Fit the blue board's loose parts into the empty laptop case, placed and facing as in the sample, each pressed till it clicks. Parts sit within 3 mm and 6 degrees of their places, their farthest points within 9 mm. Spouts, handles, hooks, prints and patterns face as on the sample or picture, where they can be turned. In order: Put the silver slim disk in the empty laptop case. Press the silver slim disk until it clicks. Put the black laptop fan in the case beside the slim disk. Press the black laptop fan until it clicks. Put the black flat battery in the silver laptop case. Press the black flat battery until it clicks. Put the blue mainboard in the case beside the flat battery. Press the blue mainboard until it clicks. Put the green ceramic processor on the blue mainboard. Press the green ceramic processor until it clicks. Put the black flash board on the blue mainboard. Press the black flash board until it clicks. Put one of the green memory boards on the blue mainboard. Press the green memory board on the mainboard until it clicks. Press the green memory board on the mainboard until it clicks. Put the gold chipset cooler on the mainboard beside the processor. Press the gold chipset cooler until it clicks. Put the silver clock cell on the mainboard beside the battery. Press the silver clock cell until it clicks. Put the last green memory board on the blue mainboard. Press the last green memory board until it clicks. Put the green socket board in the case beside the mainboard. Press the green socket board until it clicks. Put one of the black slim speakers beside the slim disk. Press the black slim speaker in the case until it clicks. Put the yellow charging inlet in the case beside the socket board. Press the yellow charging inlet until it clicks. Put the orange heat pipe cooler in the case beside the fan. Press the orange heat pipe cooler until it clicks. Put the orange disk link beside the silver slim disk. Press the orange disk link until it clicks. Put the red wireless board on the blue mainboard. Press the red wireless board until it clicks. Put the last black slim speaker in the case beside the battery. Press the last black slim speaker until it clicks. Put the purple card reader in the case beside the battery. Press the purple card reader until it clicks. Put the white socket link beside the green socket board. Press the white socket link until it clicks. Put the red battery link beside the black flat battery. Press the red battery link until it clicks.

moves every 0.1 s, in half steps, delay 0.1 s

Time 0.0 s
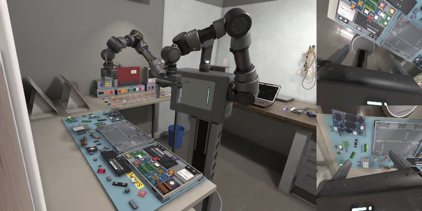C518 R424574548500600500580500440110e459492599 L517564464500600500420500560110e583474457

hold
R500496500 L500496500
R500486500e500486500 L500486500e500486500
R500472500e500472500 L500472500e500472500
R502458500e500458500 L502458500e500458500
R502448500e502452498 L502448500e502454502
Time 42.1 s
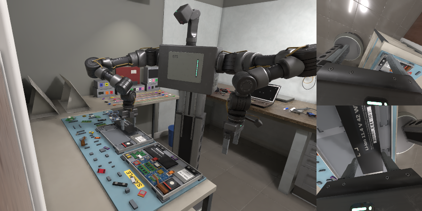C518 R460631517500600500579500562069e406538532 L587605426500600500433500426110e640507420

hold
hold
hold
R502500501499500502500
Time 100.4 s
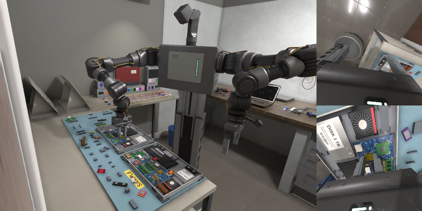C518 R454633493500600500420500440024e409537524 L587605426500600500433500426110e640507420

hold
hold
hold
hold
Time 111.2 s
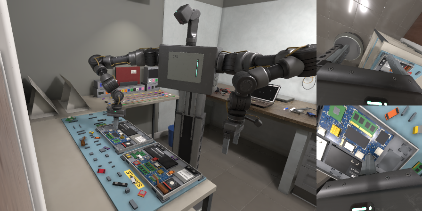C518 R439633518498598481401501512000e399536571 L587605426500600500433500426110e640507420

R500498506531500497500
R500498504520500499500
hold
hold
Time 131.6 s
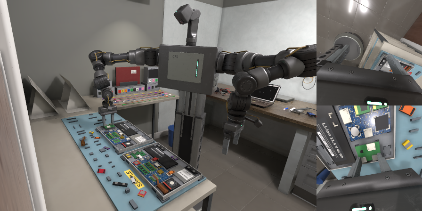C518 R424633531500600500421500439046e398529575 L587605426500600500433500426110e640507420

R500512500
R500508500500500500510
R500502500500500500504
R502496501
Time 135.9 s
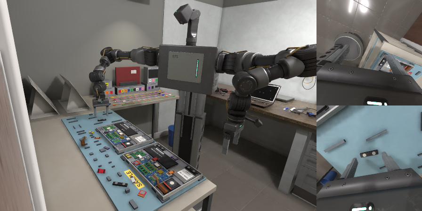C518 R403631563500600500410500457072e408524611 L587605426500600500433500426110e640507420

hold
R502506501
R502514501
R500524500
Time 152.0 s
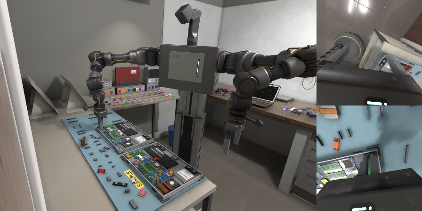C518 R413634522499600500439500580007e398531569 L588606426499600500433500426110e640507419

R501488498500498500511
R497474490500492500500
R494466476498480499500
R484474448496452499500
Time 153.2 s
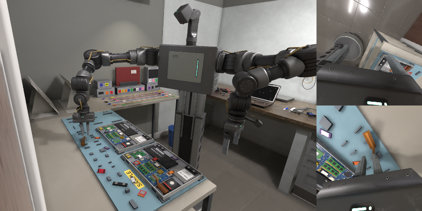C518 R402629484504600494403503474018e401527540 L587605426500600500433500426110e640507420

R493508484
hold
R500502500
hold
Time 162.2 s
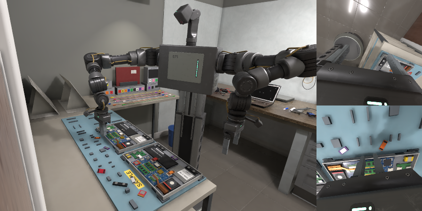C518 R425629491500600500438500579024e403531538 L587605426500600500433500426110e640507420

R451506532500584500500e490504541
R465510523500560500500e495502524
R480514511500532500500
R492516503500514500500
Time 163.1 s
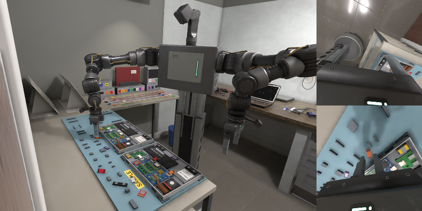C518 R416632497500600500490500599024e400533547 L587605426500600500433500426110e640507420

R503526499
R501534498
R499532502
R499520502
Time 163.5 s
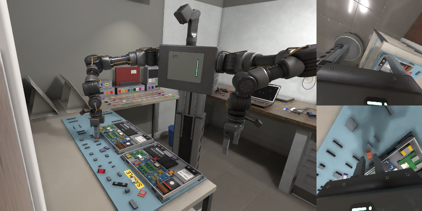C518 R416636496500600500490500599024e401535546 L587605426500600500433500426110e640507420

R502510501
hold
R500500500
R500500500500500500483
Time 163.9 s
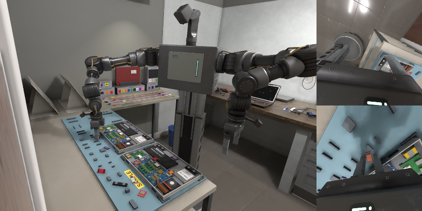C518 R416639497500600500490500599024e401537546 L587605426500600500433500426110e640507420

hold
hold
hold
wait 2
R500492500
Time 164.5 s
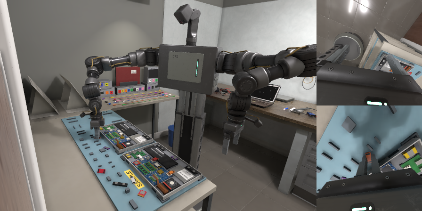C518 R416639497500600500490500599013e401537546 L587605426500600500433500426110e640507420

R500484500
R502466501
R508454501500498500500
R529454499500490500500
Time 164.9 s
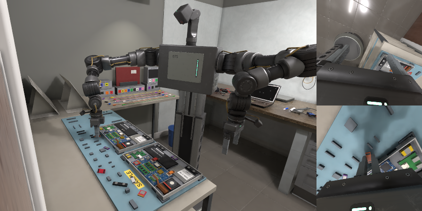C518 R416635497500600500489500599013e401535547 L587605426500600500433500426110e640507420

R554466494502482501500
R590480491502472501500
R614492490500464500500e518504440
R629500489500460500500e527510422
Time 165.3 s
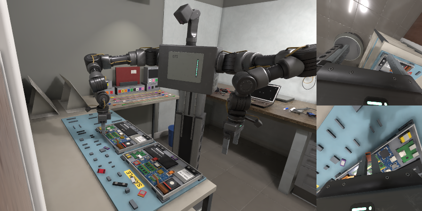C518 R429629495500600500475500597013e401533543 L587605426500600500433500426110e640507420

R634500489500460500500e536514409
R629500489501460498500e547506398
R620502490501462498500e552496396
R589510493500472500500
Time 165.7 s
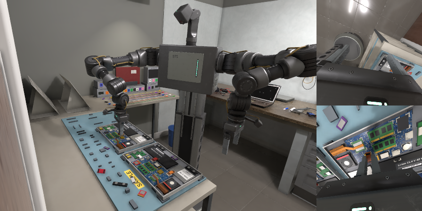C518 R455629493500600500449500586013e408535526 L587605426500600500433500426110e640507420

R562518497500482500500
R530520499501490498500
R511518500
hold
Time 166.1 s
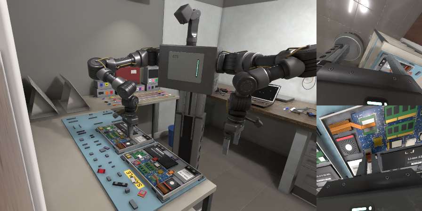C518 R466632492500600500439500579013e416537514 L588606426500600500433500426110e640507420

hold
hold
hold
R500500500
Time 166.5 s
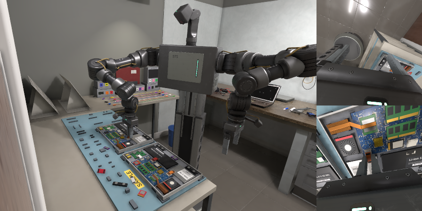C518 R466633492500600500439500579013e416538514 L587605426500600500433500426110e640507420

R498502499499500502500
R498506499
R500508500
hold
R502504501500500500510
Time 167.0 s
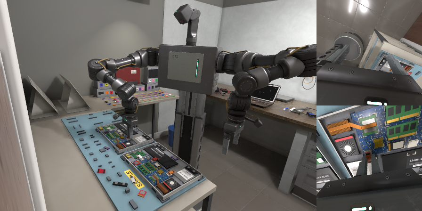C518 R466634492499600500439500579013e416538514 L587605426500600500433500426110e640507420

R500502500500500500503
R500500500
R500494500
R500488500
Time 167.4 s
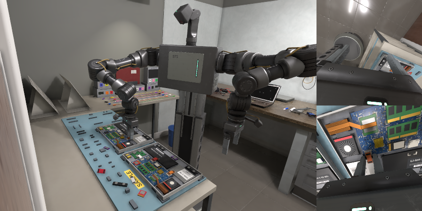C518 R466634492499600500439500579023e416539513 L587605426500600500433500426110e640507420

hold
hold
hold
hold
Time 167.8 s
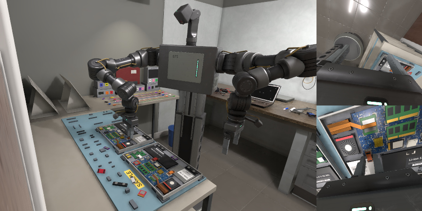C518 R466633492499600500439500579017e416538513 L587605426500600500433500426110e640507420

hold
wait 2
R500500500500500500484
hold
hold
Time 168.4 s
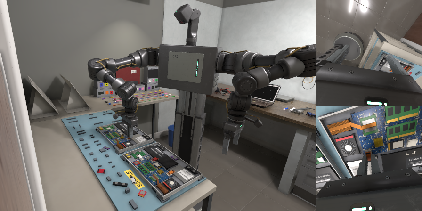C518 R466633492499600500439500579004e416538513 L587605426500600500433500426110e640507420

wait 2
R500502500
R500508500
R500514500
R499520502
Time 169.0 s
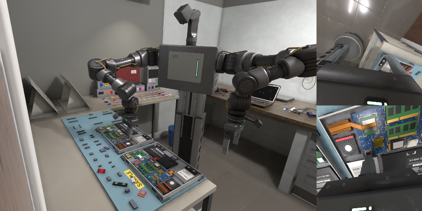C518 R466633492499600500439500579000e416538513 L587605426500600500433500426110e640507420

R499528502
R499530502
hold
hold
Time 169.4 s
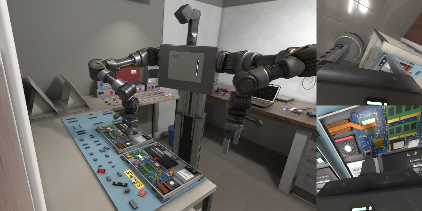C518 R466634492499600499439500579000e416539514 L588605427500600500433500426110e640507419

R501518503
R501506503
R501498503
R501488503500500500540
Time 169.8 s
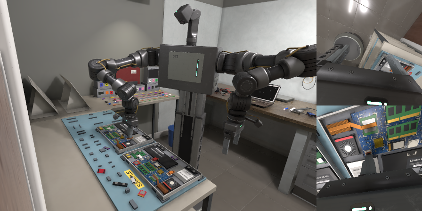C518 R466634492499600500439500579000e416539514 L588606426500600500433500426110e640507420

R499466502500500500540
R495446502500502500540e492452499
R477442510500508500540e483432510
R452450524500514500540e467434539
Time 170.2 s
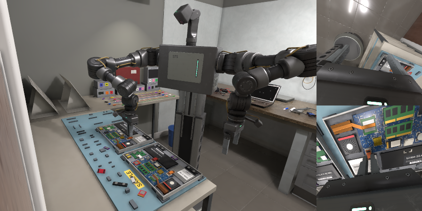C518 R466628492499600500440500580016e416534513 L587605426500600500433500426110e640507420

R420468539500524500539e448456581
R398486550500532500500e437476613
R394498554501534498500e444490624
R407500544501528498500e459490607
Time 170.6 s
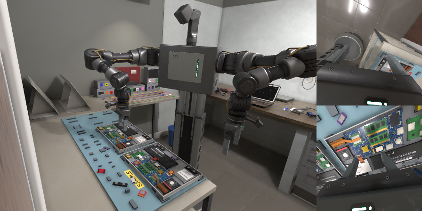C518 R452621499499600500452500588070e406524527 L588606426500600500433500426110e640507420

R436500530500520500500
R468500515
R490500504500504500500
hold
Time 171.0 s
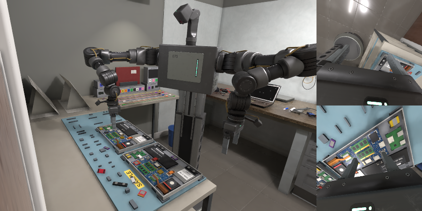C518 R438621506500600500466500594070e400523544 L587605426500600500433500426110e640507420

hold
R499500502
hold
B500500497
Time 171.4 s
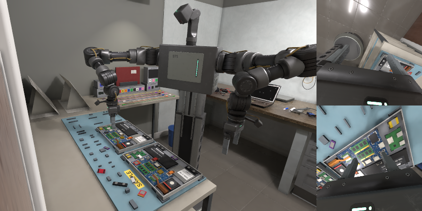C518 R438621506500600500466500594070e400523544 L587605426500600500433500426110e640507420

B500500490
B500500480
B500500469
L496498500 B500500459
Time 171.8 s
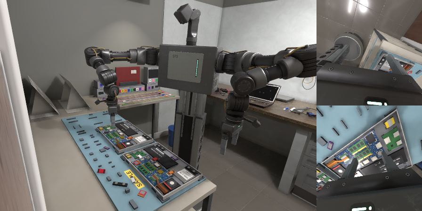C518 R437621509500600500469500595070e400523549 L584606425500600500430500428110e636507417

R497502503 B500500450
B500500442
R500500502 B500500435
L500500502 B500500431
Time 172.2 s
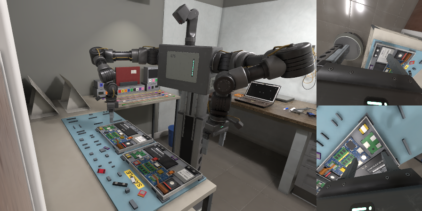C518 R431621528500600500484500599070e401523573 L564605423500600500421500439110e615507407

L498500502 B500500426
R500500502 B500500423
B500500423
R502500502 B500500422
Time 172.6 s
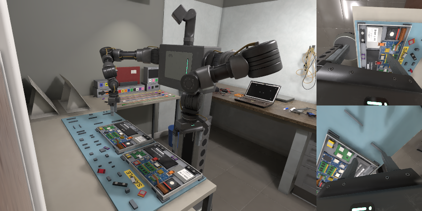C518 R429621557500600500506500600070e409523607 L535605425500600500409500458110e581507398

B500500423
B500500427
B500500432
B500500436
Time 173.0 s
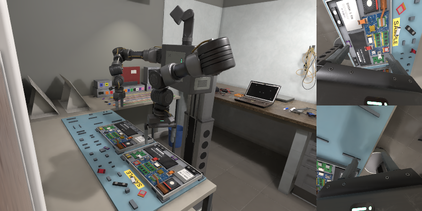C518 R433621587500600500529500596070e426523640 L506605434500600500402500481110e544507397

L502500499 B500500444
B500500452
R499498498 B500500461
B500500471
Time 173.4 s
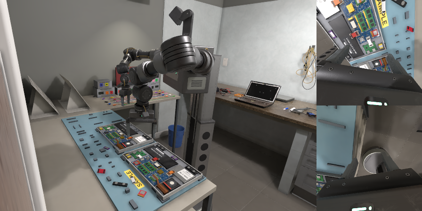C518 R441621609500600500546500589070e444523662 L485605445500600500400500498110e517507402

L501500497 B500500481
R501500497 B500500491
R500500496 L503500496
hold
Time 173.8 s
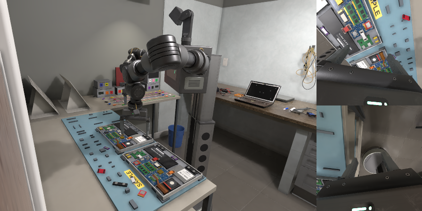C518 R445621616500600500551500586070e451523669 L479605450500600500400500505110e507507405

L502500499
hold
hold
L501502493500496500460
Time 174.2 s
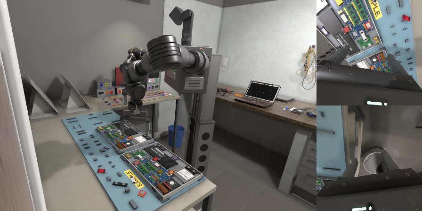C518 R445621616500600500551500586070e451523669 L479605449500600500400500505110e508507404

L505508479500488500460
L511520449500470500460
L517534418500450500460
L522546390500434500462e593546454
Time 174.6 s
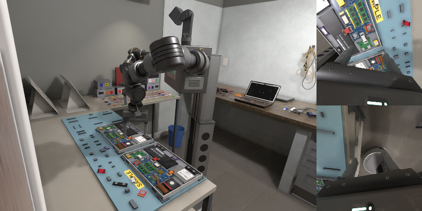C518 R445621616500600500551500586070e450523669 L480607445500600500400500495078e512509402

L527552374500424500500
L530554366500420500500
L528554367500418500500e581542477
L527552369498420501500
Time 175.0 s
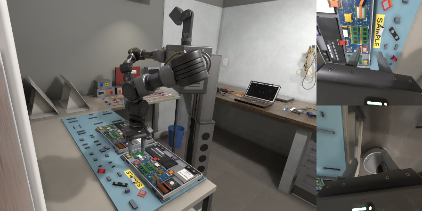C518 R445621615500600500551500586070e450523669 L485617421500600501415501448041e530517394

L525550375498422501500
L520542398498438501500
L515534426498456501500
L506524460498476501500
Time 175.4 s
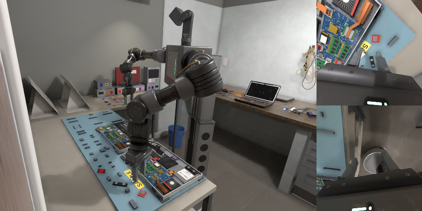C518 R445621616500600500551500586070e451523669 L490627397500600501452501412040e540523392

L500514484
L499506498500498500500
hold
hold
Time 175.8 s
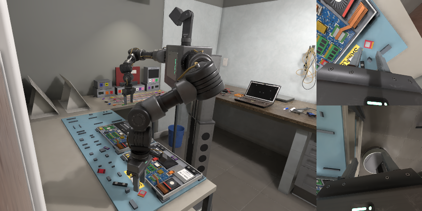C518 R445621616500600500551500586070e451523669 L491631391500600500462500408040e540525392

hold
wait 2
L498500501
L498500501
hold
